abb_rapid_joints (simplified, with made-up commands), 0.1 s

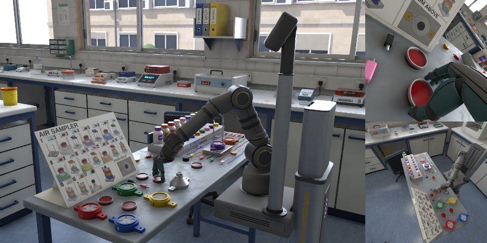R joints -42 16 -2 115 -49 47 104, 432 194 15, 0 1 -100, 87 -49 0, 54, tips 14 11 104, 18 83 106, 3 73 105. Torso joints 437. Base. Camera -358 1344 606, 49 -84 -24, -86 -51 1
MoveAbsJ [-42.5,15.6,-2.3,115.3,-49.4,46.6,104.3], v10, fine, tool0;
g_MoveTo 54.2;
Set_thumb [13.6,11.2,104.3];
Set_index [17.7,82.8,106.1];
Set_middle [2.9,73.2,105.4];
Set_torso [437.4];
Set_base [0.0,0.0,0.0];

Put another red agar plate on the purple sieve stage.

MoveAbsJ [-42.1,14.0,-2.0,114.9,-48.1,47.9,102.3], v80, fine, tool0;
g_MoveTo 36.4;
Set_thumb [13.3,20.0,103.2];
Set_index [17.8,79.1,106.7];
Set_middle [3.9,66.2,104.4];
Set_base [0.0,-0.1,0.0];
